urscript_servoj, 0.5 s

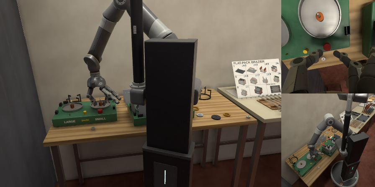R joints -83 38 1 109 -13 40 151, 114 503 135, 1 -4 -100, 26 -97 4, 33, tips 0 -29 176, 30 124 157, 0 27 178, -30 125 157. Torso joints 908. Base. Camera -921 -193 656, 87 35 -36, 36 -93 -3
servoj([-1.4548, 0.6681, 0.0209, 1.9079, -0.2275, 0.6968, 2.6438])
rq_move(200)
set_thumb([0.000, -0.029, 0.176])
set_index([0.030, 0.124, 0.157])
set_middle([0.000, 0.027, 0.178])
set_ring([-0.030, 0.125, 0.157])
set_torso([0.908])
set_base([0.000, 0.000, 0.0000])

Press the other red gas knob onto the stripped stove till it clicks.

servoj([-1.3921, 0.5295, -0.0272, 1.9914, -0.3096, 0.7883, 2.5030])
rq_move(180)
set_thumb([0.000, -0.035, 0.176])
set_middle([0.000, 0.033, 0.178])
set_base([0.000, 0.000, 0.0002])
